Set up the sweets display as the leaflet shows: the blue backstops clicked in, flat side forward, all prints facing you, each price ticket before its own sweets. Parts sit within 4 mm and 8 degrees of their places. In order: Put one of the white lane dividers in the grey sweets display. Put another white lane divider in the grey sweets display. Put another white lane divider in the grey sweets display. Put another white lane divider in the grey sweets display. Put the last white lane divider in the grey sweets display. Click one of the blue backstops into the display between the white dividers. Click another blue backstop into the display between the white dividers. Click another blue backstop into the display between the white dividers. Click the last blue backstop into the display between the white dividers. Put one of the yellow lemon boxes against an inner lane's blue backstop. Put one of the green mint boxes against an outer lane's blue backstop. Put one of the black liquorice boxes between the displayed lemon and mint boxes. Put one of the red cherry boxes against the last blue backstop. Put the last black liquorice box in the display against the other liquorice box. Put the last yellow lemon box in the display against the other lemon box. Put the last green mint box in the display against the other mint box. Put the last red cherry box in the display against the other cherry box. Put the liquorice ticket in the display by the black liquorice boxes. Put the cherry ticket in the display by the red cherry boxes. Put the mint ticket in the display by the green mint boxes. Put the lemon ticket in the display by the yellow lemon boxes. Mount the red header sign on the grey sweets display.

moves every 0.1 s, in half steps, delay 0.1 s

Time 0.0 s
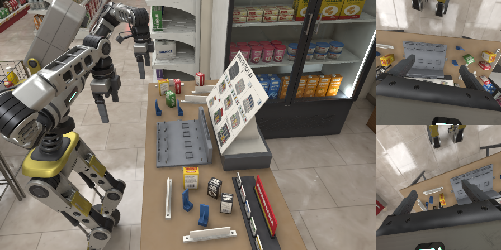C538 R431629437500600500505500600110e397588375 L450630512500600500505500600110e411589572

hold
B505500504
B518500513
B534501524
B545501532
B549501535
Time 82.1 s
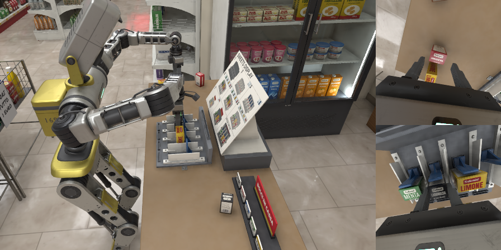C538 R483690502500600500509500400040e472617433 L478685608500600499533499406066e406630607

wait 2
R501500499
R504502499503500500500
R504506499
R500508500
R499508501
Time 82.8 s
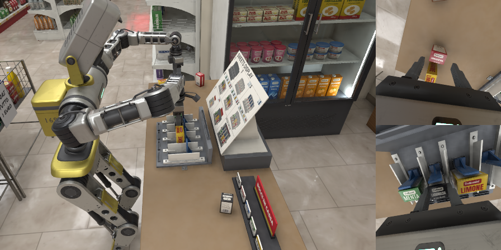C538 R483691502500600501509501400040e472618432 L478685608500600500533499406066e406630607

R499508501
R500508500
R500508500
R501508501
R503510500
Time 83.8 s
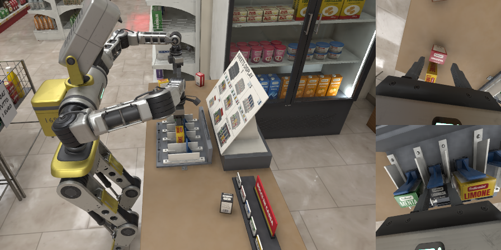C538 R484695502500600501509501400040e473620433 L478685608500600500533499406066e406630607

R500502500500500500510
R500502500501500499508
L500502500
R501488499500500500500 L500512500500506500500
R500470500 L500526500500512500500
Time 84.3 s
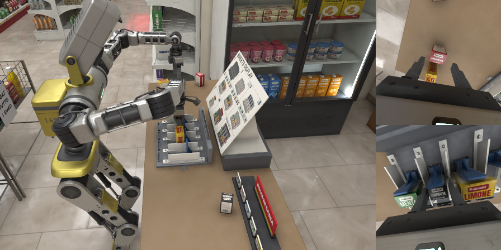C538 R484694502500600501509501400048e473619433 L478687608500600499530499405066e406630607

R500446500 L499544501500512500500
R501426499500498500500 L499558501500508500500
R507428481500492500500 L500550500500504500500
R518442457500486500514 L500532500
R532464428500476500500e496482436 L500514500
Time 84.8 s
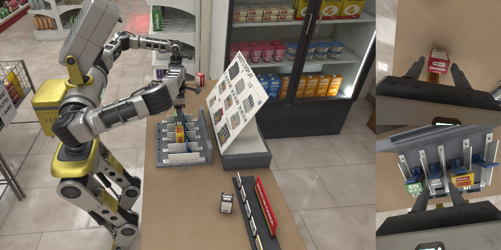C538 R487677495501600501517501401062e471612427 L478699608500600499525499403066e407633607

R543484404499466501500 L500506500500500500473
R548500392499462501500
R548510389500462500500
R547512391499460499500
R547512391499460499500
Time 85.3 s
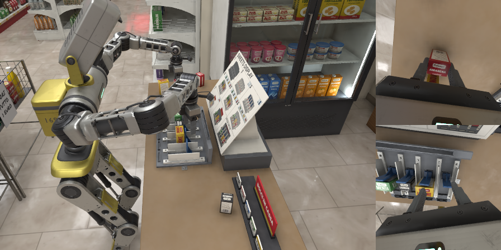C538 R498677468500600501548501412062e469614402 L478699608500600500525500403045e407633607

R548512392497462500500
R549512391497462500500
R548512389500462500500e476514444 L500486500
R548514389500460500500 L500470500
R548512392499460499500 L500442500
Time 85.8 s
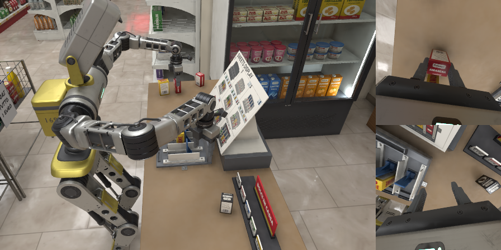C538 R512681438500600501576500436062e462620385 L478696608500600499525499403045e407632607

R547512391497462500500 L500418497
R547510391499462499500 L496418477
R547512393500462500500 L488432448501502501500
R542510406500466500500 L481452420500504500500
R535508422499470499500 L476470395500504500500e494488500
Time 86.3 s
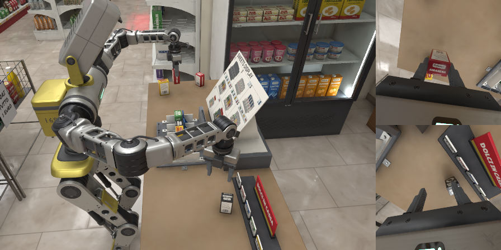C538 R524684409500600501594500466062e459625378 L476677598500600500524500403045e404630607

R524506446499480499500 L475482383499504501500
R514504468499488499500 L479486379499504501500
R508502485 L486490378499504501500
R503500494499498501500 L495492375499504501500
L499492374499504501500e565464474
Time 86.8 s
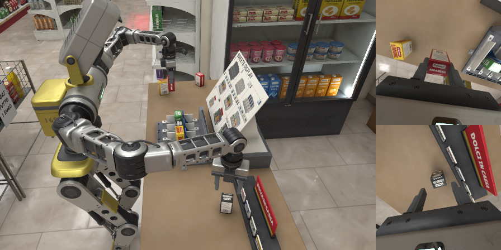C538 R528685400500600500597500477062e459627378 L471673561500600500520501402045e412625605

R500500500500500500500 L505492374497504500500e573460464
R500500500 L511492375497504500500e580456452
L515490373499504501500e588462442
L519490375500504500500e588464431
L522492375499504499500e583466422
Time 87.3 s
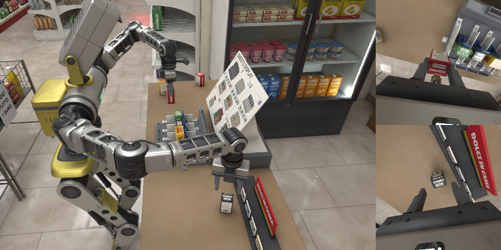C538 R528685400500600500597500476062e459627378 L474670531500600501516501401045e434614590

L522492375497504500500e578472413
L523492377497504500500e571478406
L523492377499504499500
L523490377499504499500
L523492377500504500500
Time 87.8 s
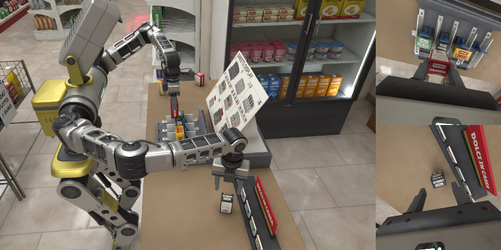C538 R528685400500600500597500476062e459627378 L480667497500600500512500401045e453608564

L523496377500504500500
L523506382497504500500
L520518393497504500500
L514542423
L511564455
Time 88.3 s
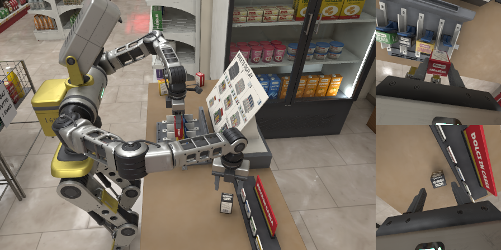C538 R528685400500600500597500476062e459627378 L485671468499600500509501400045e461611536

L508576482
L502578496499500499500
L499562499
L500540500
L500518500
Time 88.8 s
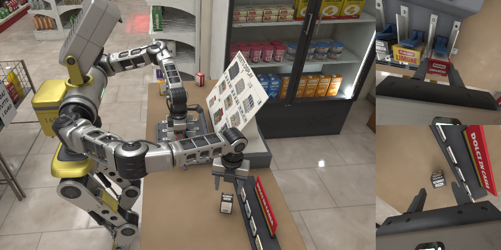C538 R528685400500600500597500476062e459627378 L486689466500600500509500400045e463619533

L500506500
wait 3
L501500501
L503502503
L503506503
L501508501
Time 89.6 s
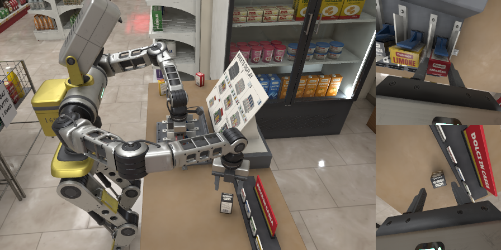C538 R528685400500600500597500476062e459627378 L486690466500600500509500400045e464620533

L500510500
L499510499
L499510499
L500510500
L501510501
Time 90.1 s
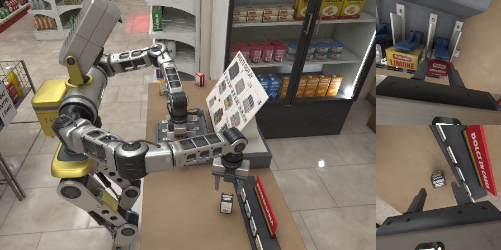C538 R528685400500600500597500476062e459627378 L486693466500600500509500400045e464622533

L503510500
L503510500
L503510500
hold
hold
